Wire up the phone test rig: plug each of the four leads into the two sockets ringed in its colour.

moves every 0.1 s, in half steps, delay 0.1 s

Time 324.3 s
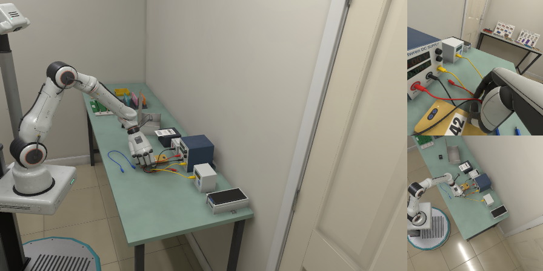C527 R452735619528595511539500408000t525551654i526583657m509562605r486557594l470555585e360611584

R496502498499500506500t500503500i500495500
R495498496t500503500i501495500
R495498496t500504500i501495499
R495498496t500504500i501495499
R495498496t500504500i500495499
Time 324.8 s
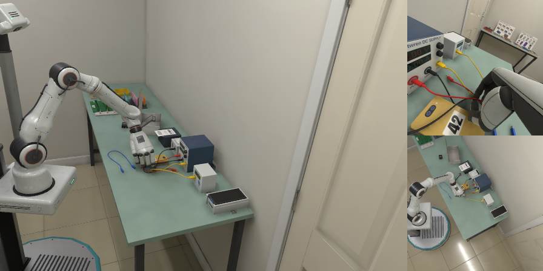C527 R450736619521597509539500408000t525555655i527575657m509562605r486557594l470555585e361612585

Rt500504500
Rt500505500
Rt500506499
Rt500506499
Rt501503498i501497498
Rt501505496i501494496m500500498r499500498l500500498
Rt501507495i501492495m500499495r500500496l501500496
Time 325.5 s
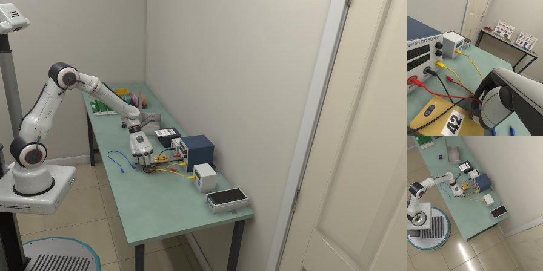C527 R450736619521597509539500408000t524558656i527575658m509562605r486557594l470555585e361611585

Rt501508496i502492495r500500496
Rm500500495r500500496l501501496
Rm500500495r500500496l501501496
Ri501492496r500500496
Rm500500496r500501496l500501497
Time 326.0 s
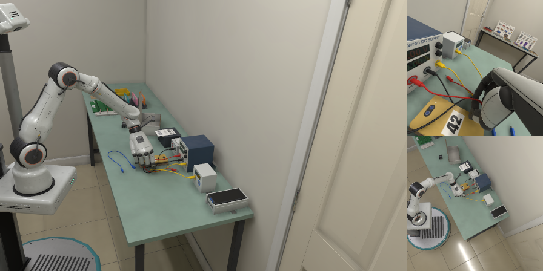C527 R450736619521597509539500408000t524558655i528574657m509562597r486557587l470556579e361611585

Rm500500496r499501496l500501497
Rm500500496r499501496l500501497
Rm500500496r499501497l500501497
Rm500501497r500501497l500501497
Rm500502498r500502498l500501498
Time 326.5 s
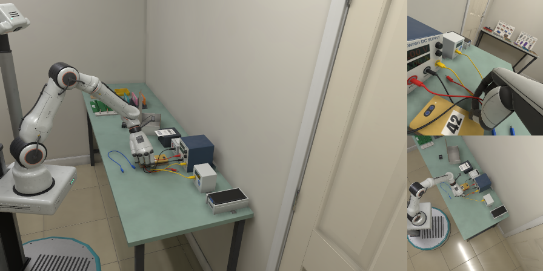C527 R450736619521597509539500408000t524558655i527574657m510562591r486558582l469558574e361611585

Rm500502498
Rt501503498i500498498m500501500r499502500
R493498497t500502499i500499499m500499504r500500503l501499503
R489498495m500498507r500499506l501498505
R487498492t500502498
R490498492
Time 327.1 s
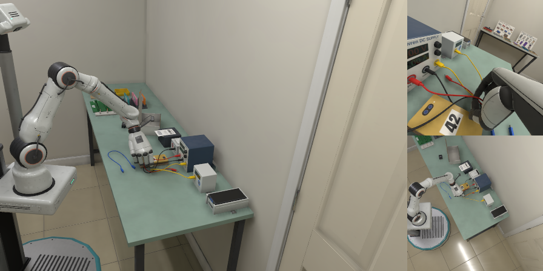C527 R449736618521597509539500408000t524558655i527575657m510562595r486559584l469557576e360611584

R488500493
R488500493
R488498493
R488496493
R487498492i500498499
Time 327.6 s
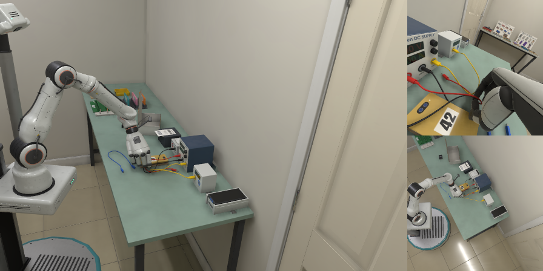C527 R446736617521597509539500408000t524558654i527575657m509562596r486558586l469557578e359610583

R487500492
R488500493i501499499
R488498493t501504498i501495497m499500501
R490498492t501506497i501492496m500501499r500501498l501501499
R490498492t501507497m500501496r500501496l501501497
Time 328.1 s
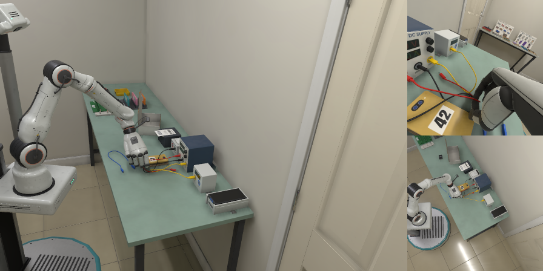C527 R443736615521597509539500408000t524558654i527575657m509562596r486559586l469557578e357609582

R488498493m500500496
R488500493m500500496r499501496l500501497
R488500493m500501497l500501498
R487500492t501508497i501492496r499502498l500501498
R487498492m500501498r500501498
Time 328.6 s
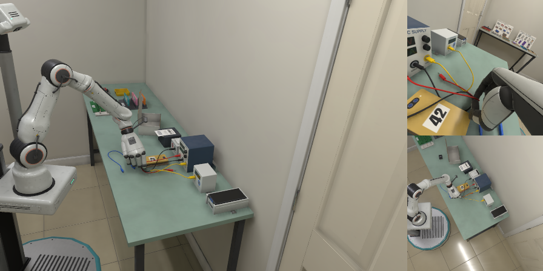C527 R440736614521597509539500408000t524558654i527574657m509563590r485560581l469559573e355608581

R488498493
R487498492
R487500492
R487500492
R487498492
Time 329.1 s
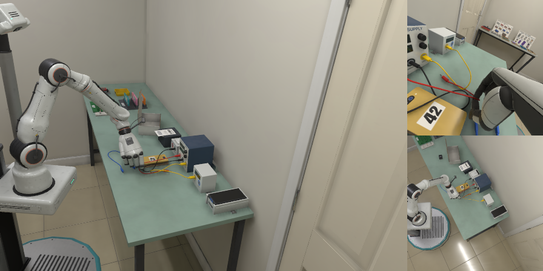C527 R438736613521597509539500408000t524558655i527573657m509564589r486561579l469559572e354607579

R487498492
R487498492
R487498492
R487500492
R486500493
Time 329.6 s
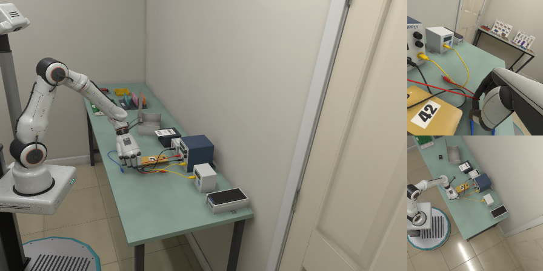C527 R435736611521597509539500408000t524558655i527573657m509564589r486561579l469559572e352606578

R486500493
R487498492
R487498492
R487498492
R499498498
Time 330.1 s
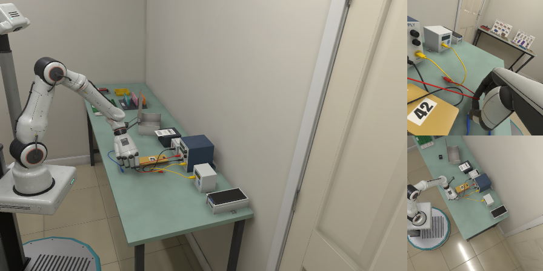C527 R432736610521597509539500408000t524558655i527573657m509564589r486561579l469559572e351605577

hold
R501500497
hold
hold
hold
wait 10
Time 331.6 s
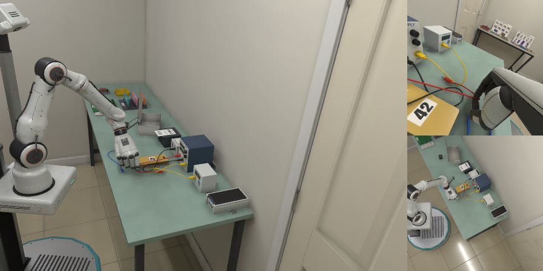C527 R433736610521597509539500408000t524558655i527574657m509564589r486561579l469559572e351605577

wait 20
R502498499
R506498501t501505498i501496497m500500503r500500502l501499502
R506498501t501497499i500504499m500499507r500498506l501499504
R506498501t501490500i499511499m499498513r500497511l500499507
R506498501t500489501i498512500m499499508r500498507l501497510
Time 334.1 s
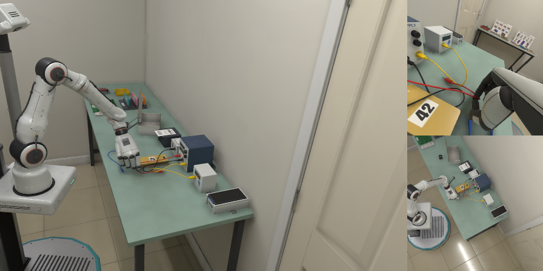C527 R434736611520597509539500408000t524557654i527576656m509563594r486559584l469558575e351605578

Rt500492500m500500503l501498507
R503500501t500497500m500500503r500500503l501498504
Rm500499505l500500502
Rr500500503
Ri500499500m500500503r500500503
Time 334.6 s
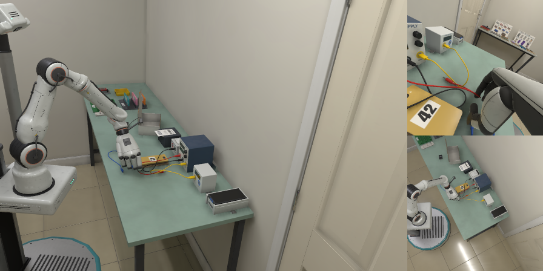C527 R435736611521597509539500408006t524547655i525587657m509561604r486558592l469555584e352606578

Rm500501501
hold
R499496498
R499484498
R501472497
R504458492501506497500
R509450489501514497500
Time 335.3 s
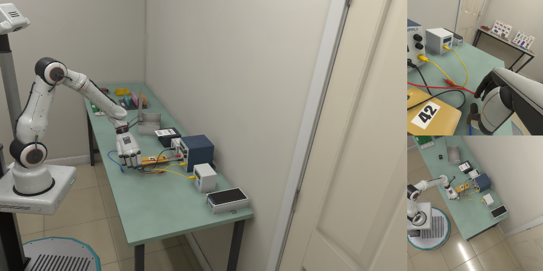C527 R435733611521597509539500408006t524547655i525587657m509562605r486557594l469556585e351605577

R513462487502516499500
R514482485502516499500
R512492485499512498500
R506494491499506498500i500499499
R502498496
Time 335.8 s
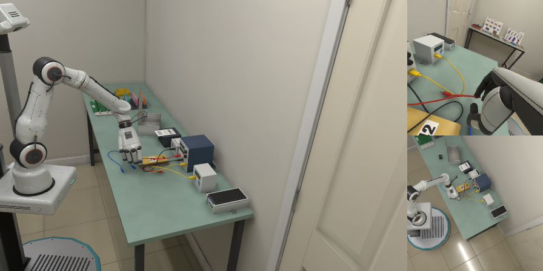C527 R438725608523597507527500404006t524547655i525587657m509562605r486557594l469556585e351604575

R501498497500502500500
hold
hold
hold
hold
R497500499504496499500t500505500i501495500
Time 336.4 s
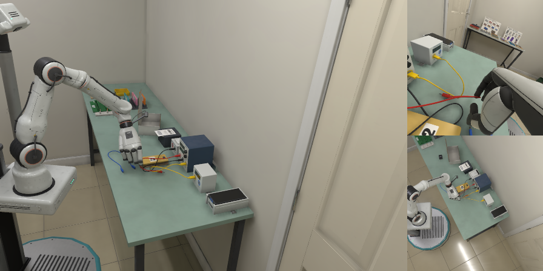C527 R439725607524597506526500403006t524547655i525586656m509562605r486557594l469556585e351604575

R497504502511488502500
R496504501515482504500
R496504501515482504500t500503500i500495500
R497504502516482506500t500503500i500495500
R499504503514482507500t500503500i500495500
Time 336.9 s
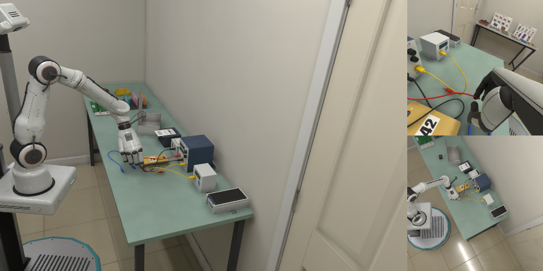C527 R438727609520596517536509407000t525552655i526581657m509562605r486557594l469556585e347602570

R498504501514482507500t500504500i501495500
R497504502514482507500t500504500i501495500
R496502501511486505500t500505499i501495499
R492502496507492503500t500501499i500498499
R490502492t500504497i500495497m500500499r500500499l501500499
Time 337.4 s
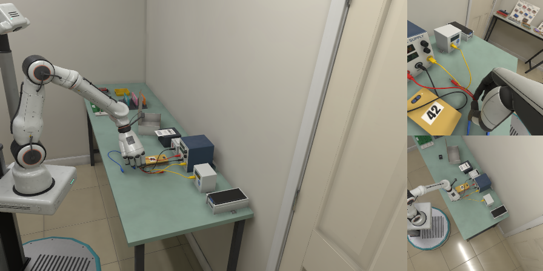C527 R437728611510594532550523416000t525555656i527576658m509562605r486557594l469556585e344601565

R490500492500498500500t500506496i501493496m500500496r500500496l501500496
R490502492t500508496i501492496m500500495
R490502492m500500495r500500496l501501496
R490502492500498500500m500500495r500500496l501501496
R490500492m500500496r500500496
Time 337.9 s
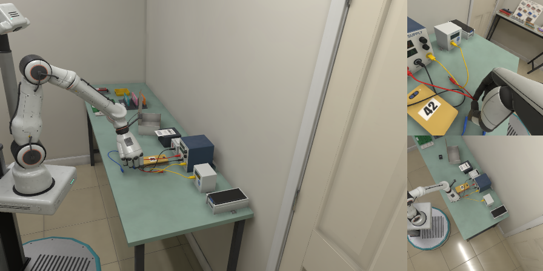C527 R435729609508594533551524418000t525555655i526575657m509562600r486557590l470556581e342600563

R488500493m500500496r500501496l500501497
R487502492m500500496r500501496l500501497
R486502490500498500500m500500496r499501496l500501497
R499498498500500500500m500500496r499501496l500501497
R502496499m500501496r499501497l500501497
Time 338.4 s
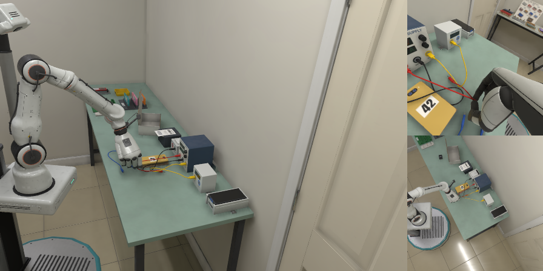C527 R433730608508594533553524419000t525555655i526575657m509562593r486558584l470558575e341600562

Rr500502497
R497498495m500502498
Rr500502499l500501499
hold
Rr499501499
R494498502499502498500
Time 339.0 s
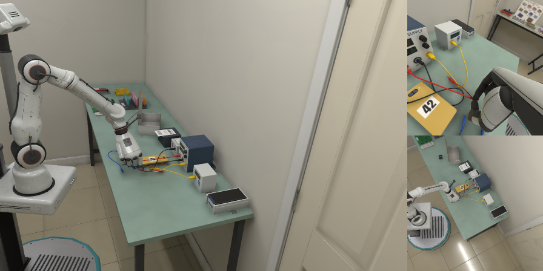C527 R433729609508594533552524418000t525555655i526575657m510564589r486560580l469560572e341600562

R491498511499506496500
R488498525498512494500
R486498533496516493500
R485498539496516493500
R486498541496516493500
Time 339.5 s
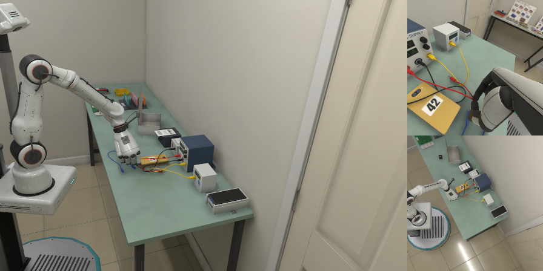C527 R432729614514594530547520414000t525555655i526575657m510564589r485561579l469560572e343601566

R488496539496516493500
R490496538496514493500
R490494538497514495500
R490494538497514495500
R492494539497514495500
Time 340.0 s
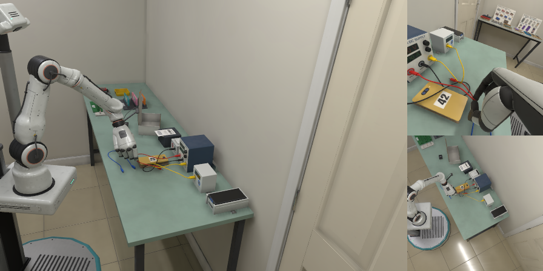C527 R429728625524594522534513407000t525555655i526575657m510564589r485561579l469560572e346603575

R491494540497516495500
R491494537497514495500
R492494532497512495500
R496496522498508497500
R497496514499504498500
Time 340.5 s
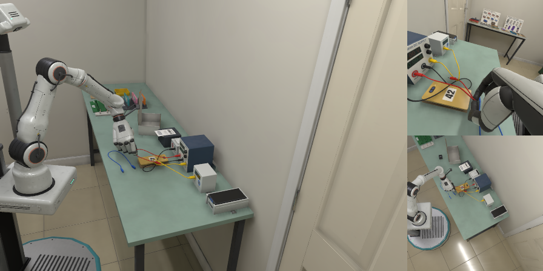C527 R428727635532594515521508403000t525555655i526575657m510564589r485561579l469560572e349608585

R497498507500502500500
hold
hold
hold
hold
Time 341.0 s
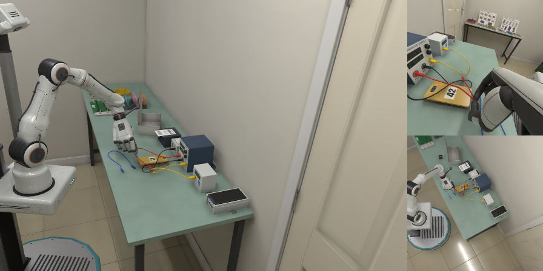C527 R427726637533594513519507402000t525555655i526575657m510564589r485561579l469560572e350609587

hold
hold
hold
R501496497
R506488494
R513478491499500498500
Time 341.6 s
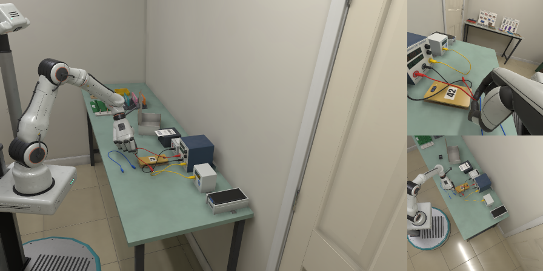C527 R428726637533594513519507402000t525555655i526575657m510564589r485561579l469560572e350609587

R523464487498500497500
R529452483
R534446479499500496500
R535446481498500494500
R535446484497500495500
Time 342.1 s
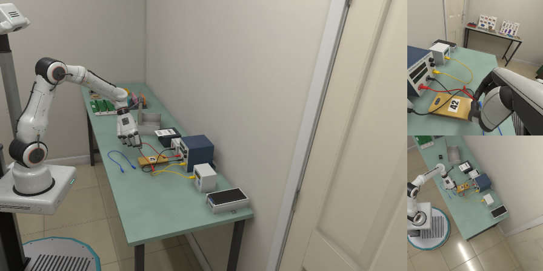C527 R435715632535593512519506402000t525555655i526575657m510564589r485561579l469560572e349606583

R535442491497500495500
R533442502497500495500
R531446513498498494500
R528450527497496492500
R521458539496496493500
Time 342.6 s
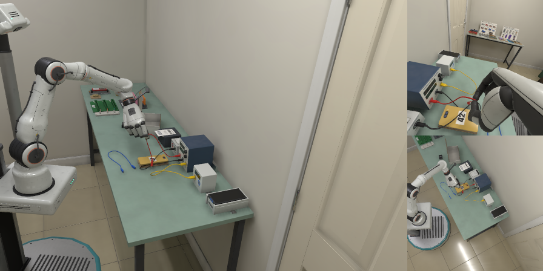C527 R444700633539592511521503402000t525555655i526575657m510564589r485561579l469560572e350606581

R514472549497494495500
R507488553499494496500
R501500552501494497500
R498506547502494499500
R497508543502494499500
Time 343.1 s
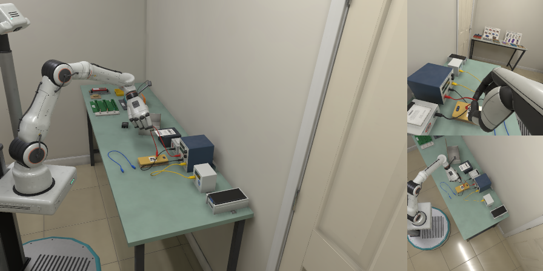C527 R447695647540591510525499403000t525555655i526575657m510564589r485561579l469560572e353610588

R496508544502494499500
R496508541502494499500
R497508536502494499500
R496504527
R497502517
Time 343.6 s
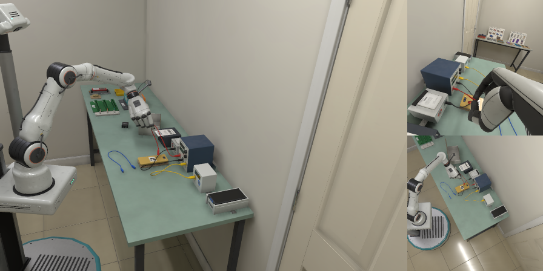C527 R447698658540591512530500405000t525555655i526575657m510564589r485561579l469560572e355614595

R499498506
hold
R499496498
hold
hold
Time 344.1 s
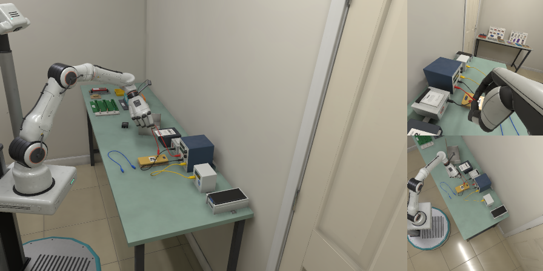C527 R447698660540591513530500405000t525555655i526575657m510564589r485561579l469560572e355615597

hold
hold
R496498498502496499500
R495500496503490501500
R496500493507484503500
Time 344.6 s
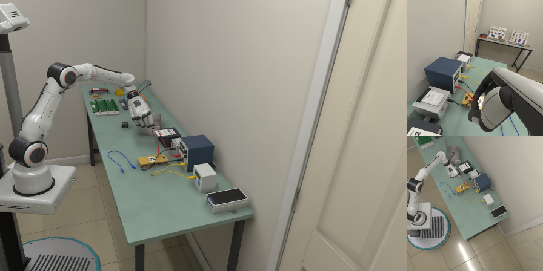C527 R447699660540591514532501405000t525555655i526575657m510564589r485561579l469560572e355615596

R496500493511478505500
R494500492511472505500
R493502490512470507500
R493502490513470508500
R494502492513470508500
